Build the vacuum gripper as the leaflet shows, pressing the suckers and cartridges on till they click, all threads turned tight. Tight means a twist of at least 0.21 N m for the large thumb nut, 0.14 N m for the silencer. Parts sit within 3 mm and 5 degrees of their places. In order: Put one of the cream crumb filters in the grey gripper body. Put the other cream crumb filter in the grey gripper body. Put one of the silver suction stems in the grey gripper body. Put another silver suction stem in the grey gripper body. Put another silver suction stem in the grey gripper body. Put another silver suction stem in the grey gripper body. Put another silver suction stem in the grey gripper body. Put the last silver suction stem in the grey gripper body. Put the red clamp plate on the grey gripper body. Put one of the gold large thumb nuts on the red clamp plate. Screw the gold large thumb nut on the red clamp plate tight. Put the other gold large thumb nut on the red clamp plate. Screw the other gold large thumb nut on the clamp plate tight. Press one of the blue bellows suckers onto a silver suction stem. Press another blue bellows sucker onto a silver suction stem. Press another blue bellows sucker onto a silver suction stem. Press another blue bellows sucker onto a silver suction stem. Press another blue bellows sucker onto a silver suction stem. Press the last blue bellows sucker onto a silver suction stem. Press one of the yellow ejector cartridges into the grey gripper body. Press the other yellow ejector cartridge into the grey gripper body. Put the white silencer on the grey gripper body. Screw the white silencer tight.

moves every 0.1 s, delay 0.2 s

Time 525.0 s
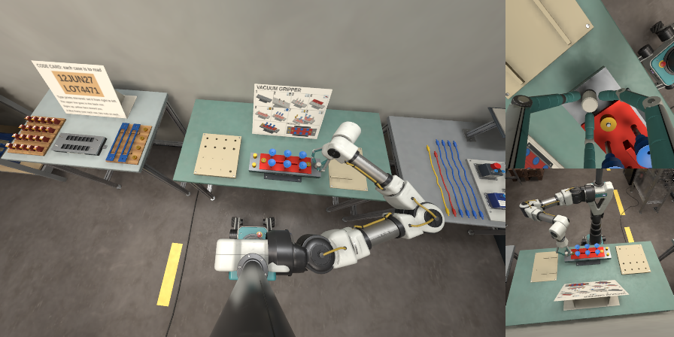C569 R589710339500600500408500462033t500477699i520511699m480511699e641650265

R499498499501427500500e500499498
R499498499501426500500
R499499499500426500500t500501500i498499500m502499500
R499499499500427500500t500503500i497498500m504498500
R499499499500431500500i497498500
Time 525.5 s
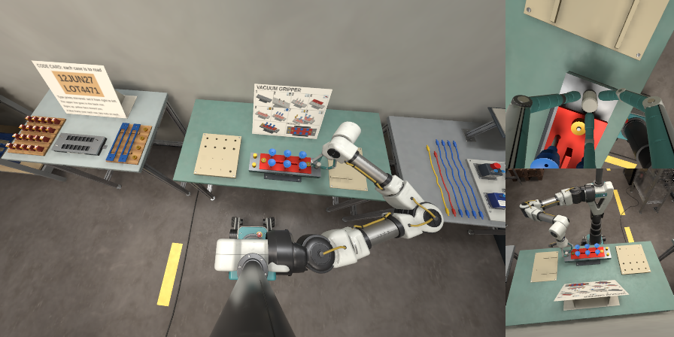C569 R589710339500600500484500401033t500477699i520511699m480511699e641651265

R499498499500450500500t500503500i497498500m504498500
R499499499500475500500t500503500i497498500m504498500
R499499499500511500500t500503500i497499500
R499499499501540500500t500503500i500501500m500501500e500497498
R499499499501559500500i496498499m505497499
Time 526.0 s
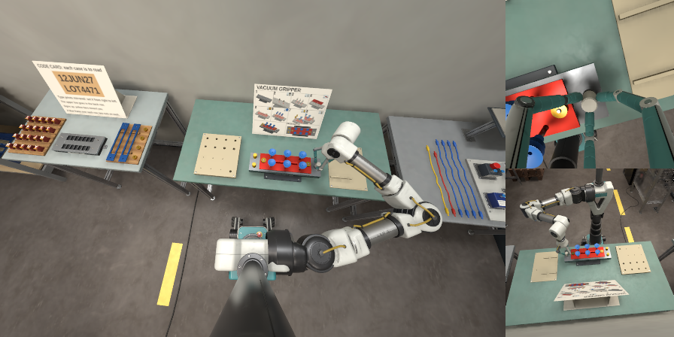C569 R589710339500600499562500421024t500481699i516509699m484509699e641651266

R499499499500567500500t500509497i486493495m514490494
R499499499500569500500t500515494i477487491m523485490
R499498499500570500500t500517493i476488490m523484489
R499498499500570499500
R499498499500570499500t500510497i484493494m515487493e501498498
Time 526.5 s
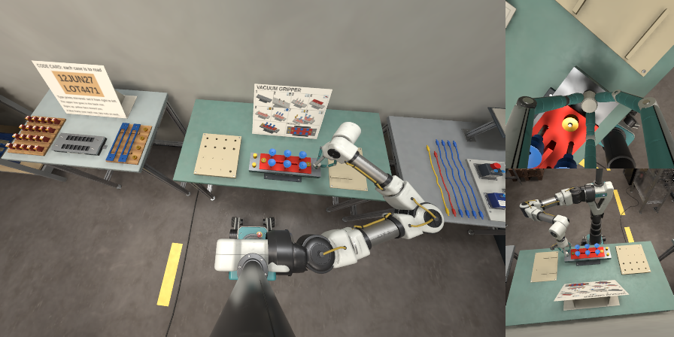C569 R589710339500600500495500400020t500483698i514507699m486509699e641650265

R499498499500570499500
R499498499500570500500
R499498499500570500500t500511497i483492494m517486493
R499498500500570500500t500513495i480491492m519485491
R499498499500570500500t500515495i478490491m521483490
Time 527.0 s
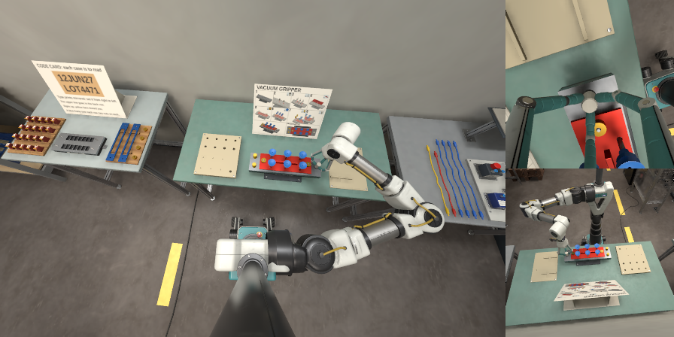C569 R589710339500600500415500448020t500483698i514507699m486509699e641650265

R499498499500571500500t500516494i477489490m522483489e501498497
R499498499500571500500t500516495
R499498499500570499500
R499498499500570499500
R499498499500570500500t500514496i479491492m519483491
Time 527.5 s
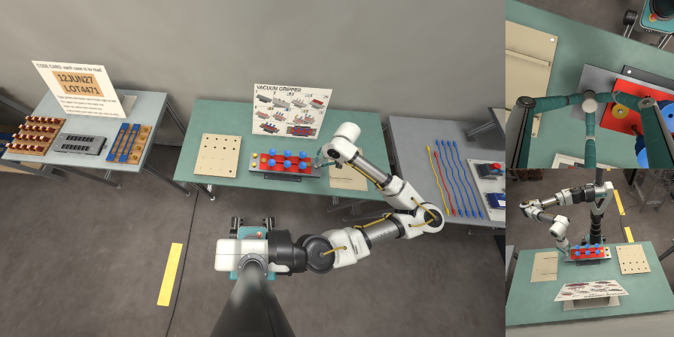C569 R589710339500600500409500542019t500484698i514507699m486509699e641650265

R500498499500570500500t500516495i476490491m522482490
R500498499500570500500t500514496i479491492m519483491e502498496
R500498499500570500500t500516494i477490490m522482489
R499498499500571500500
R499498498500571500500
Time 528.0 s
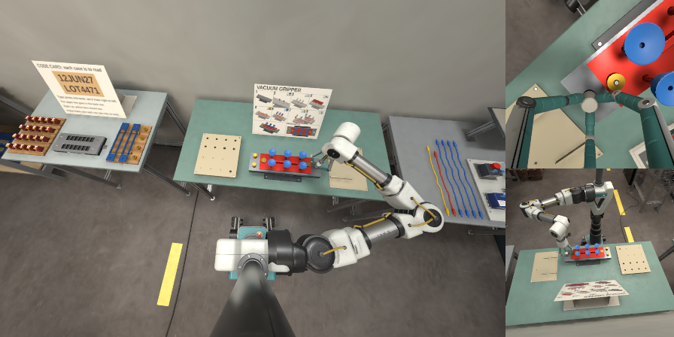C569 R589710339500600500483500599019t500483698i514508699m486509699e641650265

R499498498500571500500
R499498498500570500500
R499498498500570500500
R499498498500570500500e501498497
R499498498500570500500
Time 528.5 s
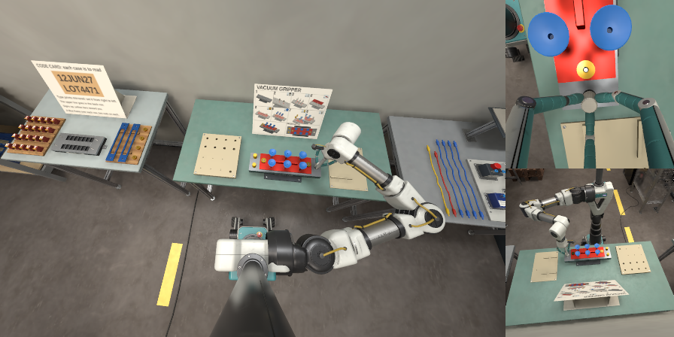C569 R589710339500600500573500568019t500483698i513507698m486508699e641650264

R499498498500570500500
R498498498500567500500
R498498499500549500500
hold
hold
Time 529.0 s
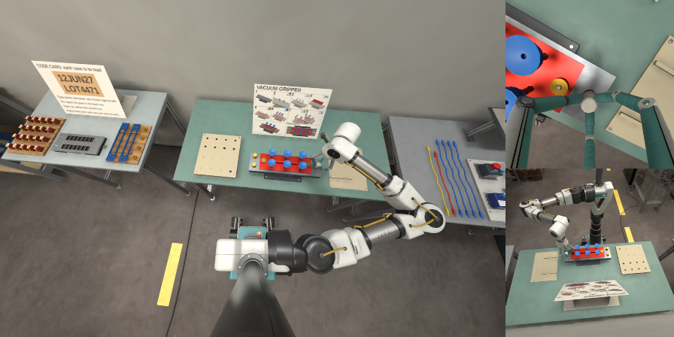C569 R589710339500600500598500479019t500483698i513507698m486508699e641650264

Rt500510497i484495494m514486493
hold
hold
R498498498500499500500t500505499i492497498m508493497
R498498498500497500500t500501500i500499500m501500500
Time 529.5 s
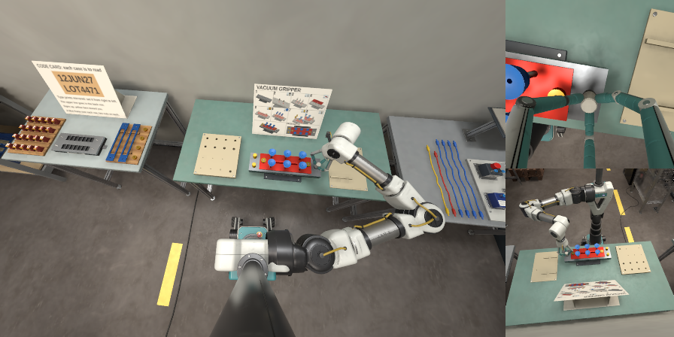C569 R589710339500600500590500456020t500483698i513508698m485508699e641650265

R498498498500492500500t500499500i501500500m500501500
R498498498500483500500t500499500i502500500m499501500
R499499499500465500500t500498500m499501500
R499499499500447500500t500497500i502500500m498501500e500499499
R499499499500435500500t500498500
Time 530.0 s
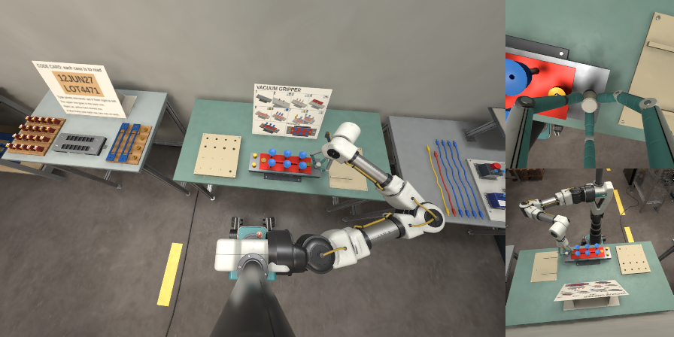C569 R589710339500600500593500463024t500481698i515510699m484509699e641650265

R499498499500429500500t500500499i501500499
R499498499500427500500t500501500i502501500m498501500
R499499499500427500500t500499501i503502500
R499499499500427500500t500498501m498501500
R499499499500427500500t500498501m499501500e502499496
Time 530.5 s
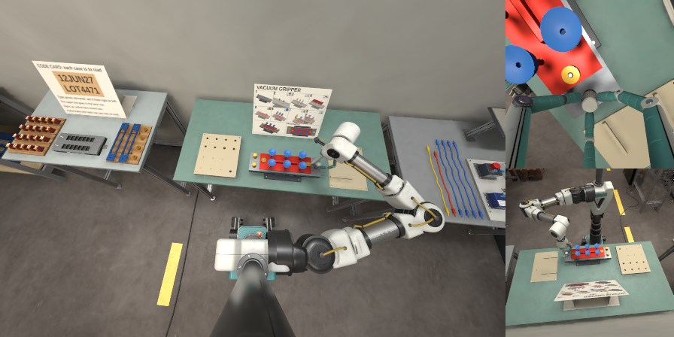C569 R589710339500600500589500545028t500480698i517510699m482510699e641650265

R499498499500426500500t500498500
R499498499500426500500
R499498499500427500500t500499500
R499499499500427500500
R499499499500427500500
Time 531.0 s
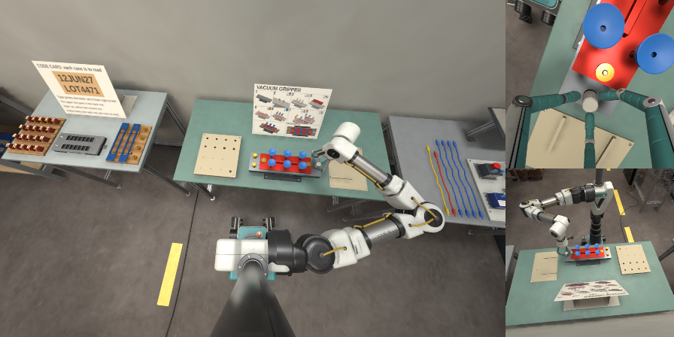C569 R589710339500600500508500600033t500477699i520511699m480512700e641650265

R499499499500426500500e500499499
R499499499500426500500
R499498499500426500500
R499499499500427500500
R499498499500427500500
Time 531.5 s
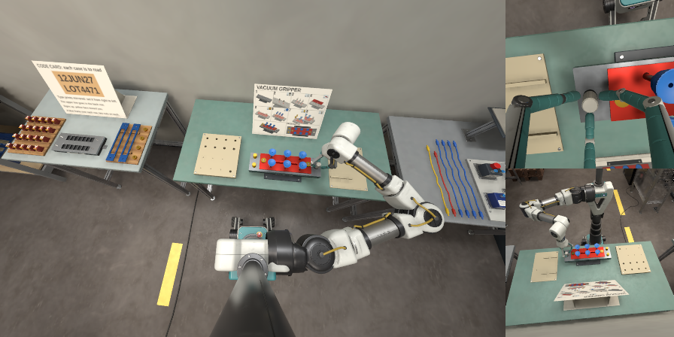C569 R589710339500600500419500559033t500476699i520511699m480512700e641650265

R499499499500427500500
R498498499500427500500e501499498
R499499499500426500500
R499498499500426500500
R499499499500426500500
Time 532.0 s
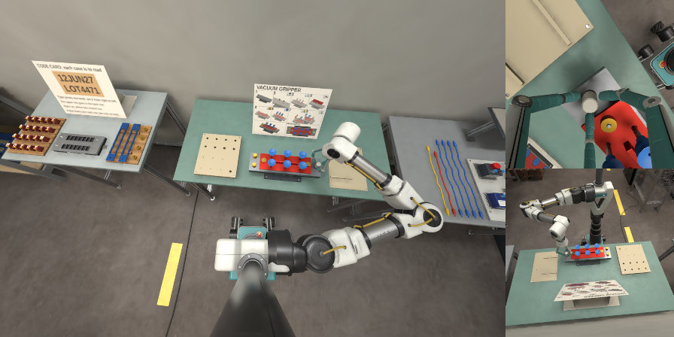C569 R589710339500600500407500462033t500476699i520511699m480512700e641651265

R499499499500427500500
R498499499500427500500
R498498499500427500500t500502500i499499500m502498500e502499496
R499498499500427500500t500504500i497498500m504497500
R499498499500431500500t500504500m504497500
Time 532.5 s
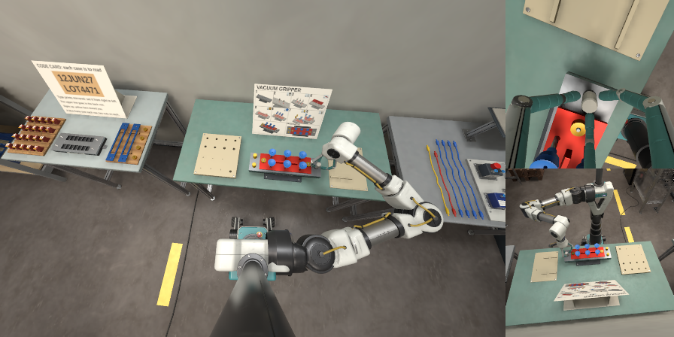C569 R589710339500600499484499401033t500476699i520511699m480512700e641651265

R499499499500450500500t500504500i497498500m505498500
R499499499500475500500t500504500i497498500
R499499499500510500500t500504500i497498501m501500500
R499499499501539500500t500503499i497498499m506497498
R499499499501559500500t500507497i490495496m512493495
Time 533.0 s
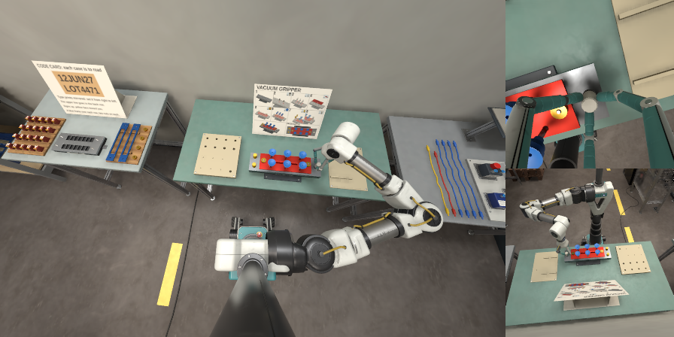C569 R589710339500600499561499421024t500482699i516509699m484509700e641651266

R499499499500567500500t500512495i483492493m518489492
R499498499500570500500t500512496i484493494m517489493e502498496
R499498499500570500500m516489494
R499498499500570500500
R499498499500570500500i484494495
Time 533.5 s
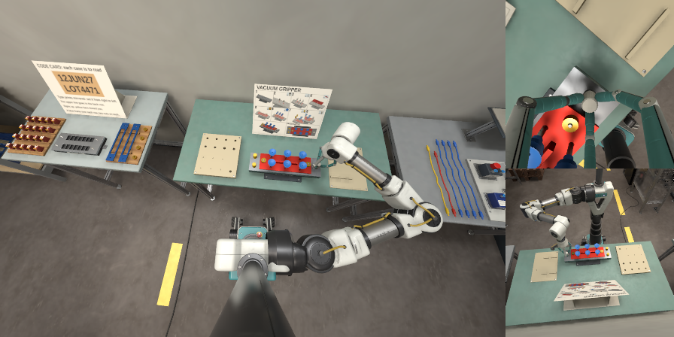C569 R589711339500600500495500400020t500484698i515507699m486508699e641651265

R499498499500570500500
R499498499500570499500
R499498499500570499500e501498498
R499498499500570500500
R499498499500571500500i483494494
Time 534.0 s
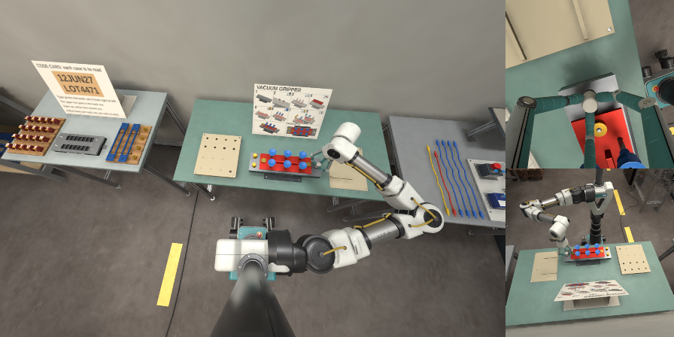C569 R589710339500600500415500448020t500484698i515508699m486508699e641650265

R499498499500571500500
R499498499500570500500
R499498499500570500500t500512496i481493493m518487492
R499498499500570500500t500510497i483494494m516488494e501498497
R499498499500570500500
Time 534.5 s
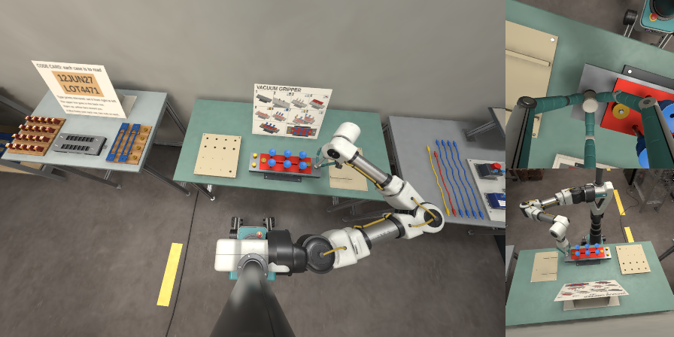C569 R589710339500600500409500542020t500484698i515508699m486508699e641650265

R499498499500570499500
R499498499500570499500
R499498499500571500500
R499498499500571500500
R499499499500571500500e502498496
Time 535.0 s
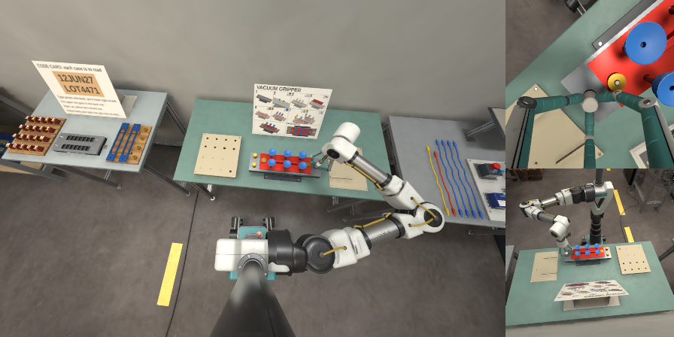C569 R589711339500600500484500599020t500484698i515508699m486508699e641650265

R499499499500570500500t500512496i481494493m517488493
R499498499500570500500t500511497i483495494m516489494
R499498499500570500500m516489493
R499498499500570500500
R499499499500570500500
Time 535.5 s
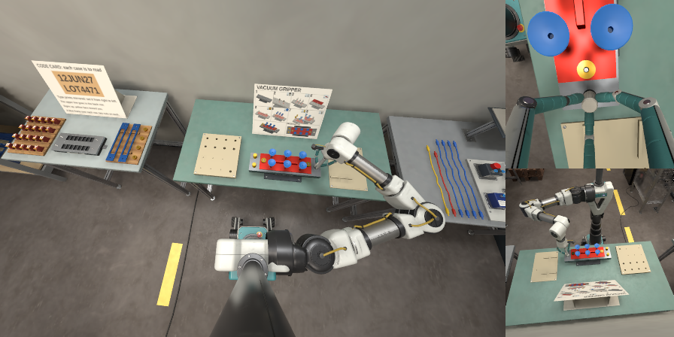C569 R589711339500600500573500568020t500484698i514508699m486508699e641649265

R499499499500570499500
R499498499500567499500e501498498
R499498499500549499500
hold
hold
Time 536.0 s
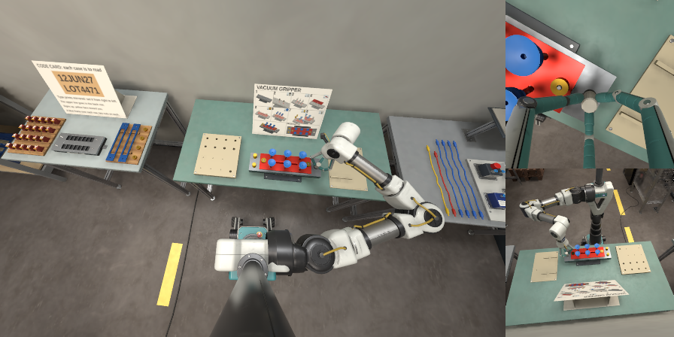C569 R589711339500600499598500479020t500483699i514508699m485507699e641650265

hold
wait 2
Rt500506498i492497497m509495497
R499498499500498500500t500499500i500500501m500500501
R499498499500492500500i501501500m499500500
R499499499500483500500t500499500i501501500m499501500
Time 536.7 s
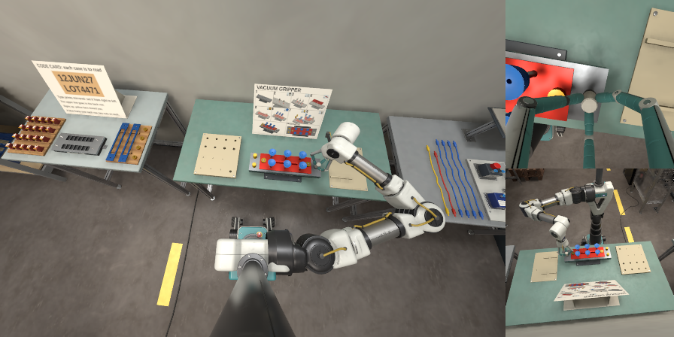C569 R589711339500600499590499456021t500483699i514508699m485508699e641649265

R499499499500468500500t500498500i502501499m499501499
R499499499500453500500t500497500i502501500m498502500
R499499499500443500500t500497500i502501500m497502500
R498499499500439500500i502501500m497502500
R498499499500437501500i502501501m498502500
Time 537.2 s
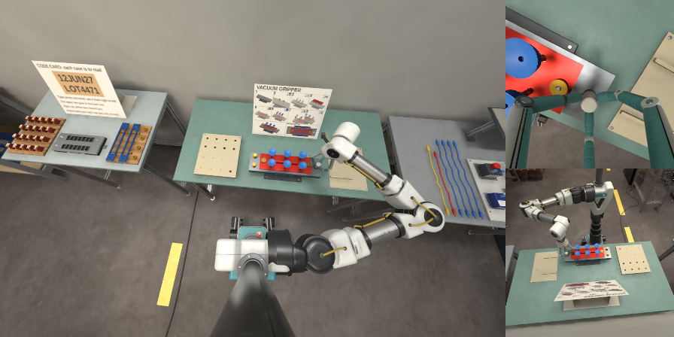C569 R589711339500600499600500492027t500479699i517510699m482509700e641650265

R499498499500437501500t500499501i502501501e501499497
R499498499500436500500
R499498499500436500500t500499500
R499499499500436500500
R499499499500437500500
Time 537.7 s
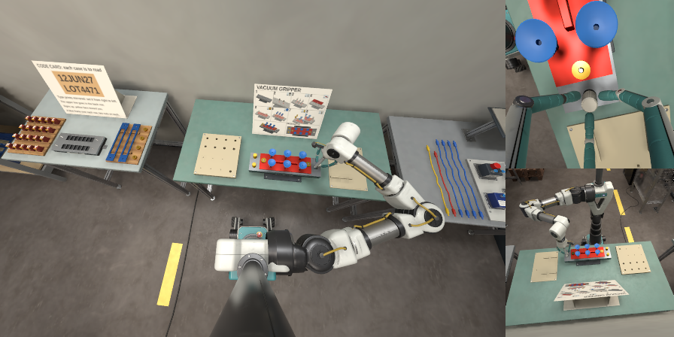C569 R589711339500600500570500572033t500477700i520511700m480511700e641650265

R499499499500437500500
R499498499500436500500t500502500i497499500m503499500e502499496
R499499498500434500500t500504500i495497500m505498500
R499499499500435500500t500504500
R498498499500451500500t500504500i495497500m505497500
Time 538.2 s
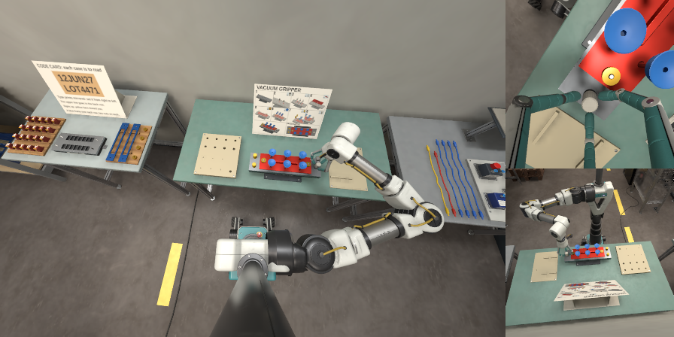C569 R589711339500600500488500599030t500478699i518511700m481511700e641650265

R498499499500475500500t500504501i500500499
R499498499500511500500t500504501m501499500
R499499499500540500500t500504499i493495498m507497498
R499499499500559500500t500510496i483490495m515492494
R498499499500567500500t500512494i480489493m518488492
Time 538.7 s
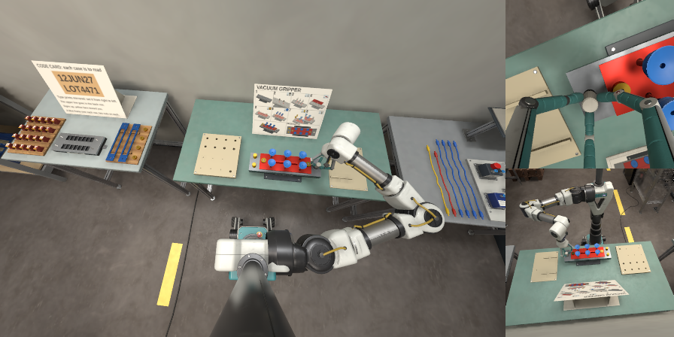C569 R589711339500600500450500586023t500483700i516510699m485509700e641650265

R499499499500569500500i482491493e501498497
R499499499500570500500m516489493
R499498499500570500500t500512496
R499498499500570500500t500514495i480490492m518487492
R499498499500570499500t500515495i479490492m519487492
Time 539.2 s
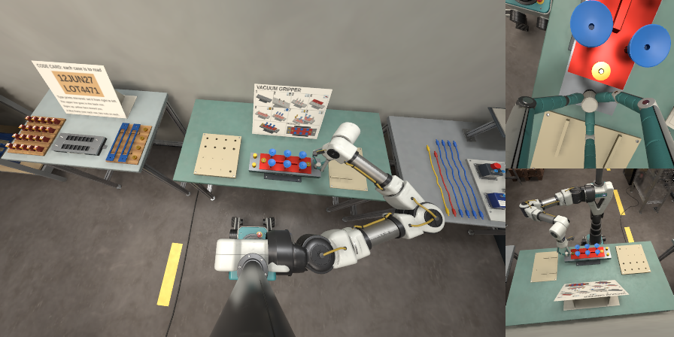C569 R589711339500600500539500592020t500483698i514508699m486508699e641650265

R499498499500569499500
R498498499500560499500e501498498
R498498499500551500500i478491492m518485492
R498498499500543500500t500517494i474492490m519482490
R499498499500537500500t500518494i471494490m518479490
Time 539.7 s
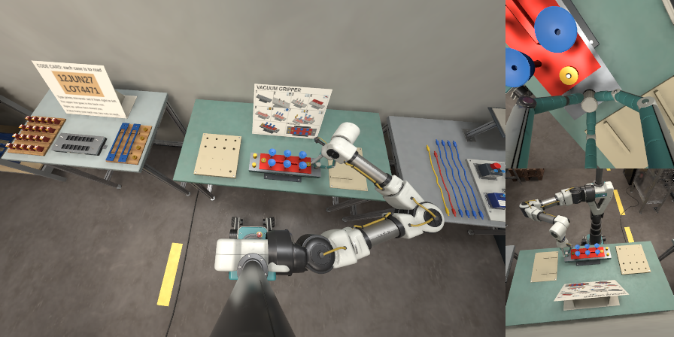C569 R589711339500600500597500525020t500483698i516505699m488510699e641650265

R499498500500526500500i470495489m517478490
R499498500500515500500i470497489m517476490
Ri470499489m516475489
Rt500517494i470501490m516473489
hold
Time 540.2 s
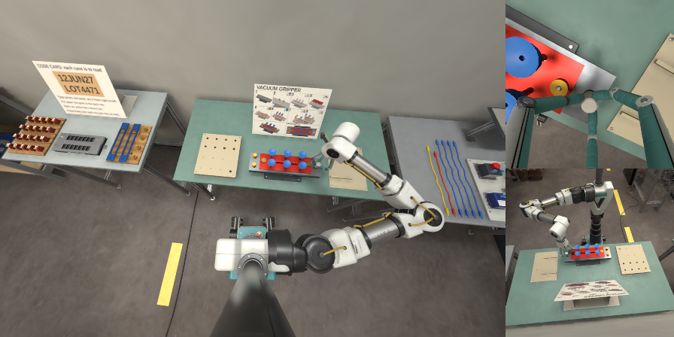C569 R589711339500600499599500485019t500484698i515502699m489512699e641650265

R499498498i470502490m515472489
Ri470503490m515471489
hold
hold
hold
